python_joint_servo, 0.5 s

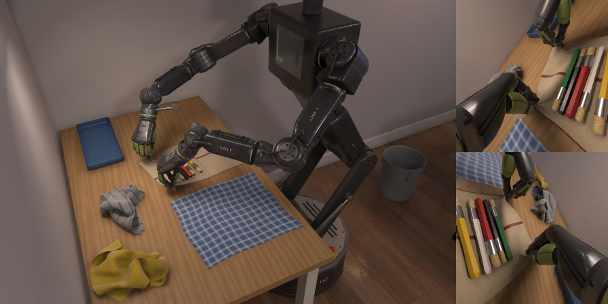R joints 53 30 -61 66 76 -50 -29, 593 -147 813, 1 1 -100, 63 77 2, 0, tips 12 55 120, 20 48 125, 2 52 126, -13 51 121, -28 53 109. L joints 48 19 -61 79 34 -57 25, 567 28 813, 0 -1 -100, -88 47 -1, 0, tips 11 -42 125, 22 -47 125, 1 -50 126, -12 -47 122, -28 -49 109. Torso joints 451. Base. Camera 771 1011 1672, -31 -73 -60, -91 42 -4
right.servo_j([0.924, 0.532, -1.060, 1.152, 1.318, -0.868, -0.508])
right.gripper.move(0.000)
right.move_thumb(0.012, 0.055, 0.120)
right.move_index(0.020, 0.048, 0.125)
right.move_middle(0.002, 0.052, 0.126)
right.move_ring(-0.013, 0.051, 0.121)
right.move_little(-0.028, 0.053, 0.109)
left.servo_j([0.834, 0.324, -1.070, 1.370, 0.598, -0.995, 0.435])
left.gripper.move(0.000)
left.move_thumb(0.011, -0.042, 0.125)
left.move_index(0.022, -0.047, 0.125)
left.move_middle(0.001, -0.050, 0.126)
left.move_ring(-0.012, -0.047, 0.122)
left.move_little(-0.028, -0.049, 0.109)
torso.move(0.451)
base.move(0.000, 0.000, 0.000)

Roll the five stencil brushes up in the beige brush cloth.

right.move_thumb(0.017, 0.068, 0.113)
right.move_index(0.020, 0.036, 0.119)
right.move_middle(0.005, 0.043, 0.122)
right.move_little(-0.027, 0.053, 0.109)
left.move_thumb(0.019, -0.078, 0.106)
left.move_index(0.018, -0.030, 0.116)
left.move_middle(0.005, -0.039, 0.120)
left.move_little(-0.028, -0.050, 0.109)
